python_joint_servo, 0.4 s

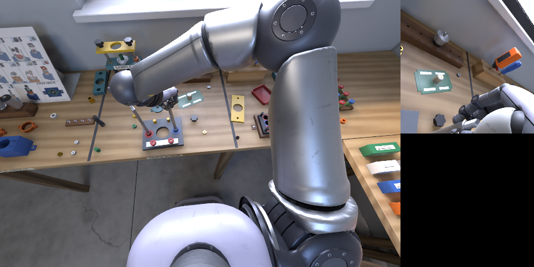R joints 130 0 60 103 97 81 -49, 442 65 192, 0 0 -100, 78 -63 0, 4, tips 13 31 104, 20 47 105, 5 46 104, -8 36 47. Torso joints 814. Base. Head -6 63. Camera 113 -9 616, 45 -4 -89, -10 -99 0
arm.servo_j([2.262, -0.001, 1.047, 1.794, 1.688, 1.413, -0.858])
arm.gripper.move(0.004)
arm.move_thumb(0.013, 0.031, 0.104)
arm.move_index(0.020, 0.047, 0.105)
arm.move_middle(0.005, 0.046, 0.104)
arm.move_ring(-0.008, 0.036, 0.047)
torso.move(0.814)
base.move(0.000, 0.000, 0.000)
head.move(-0.100, 1.098)

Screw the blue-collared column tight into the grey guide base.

arm.servo_j([2.141, -0.185, 0.999, 1.356, 2.093, 1.742, -0.377])
arm.gripper.move(0.000)
arm.move_thumb(0.015, 0.047, 0.098)
arm.move_index(0.018, 0.039, 0.102)
arm.move_middle(0.005, 0.040, 0.101)
head.move(-0.099, 1.096)
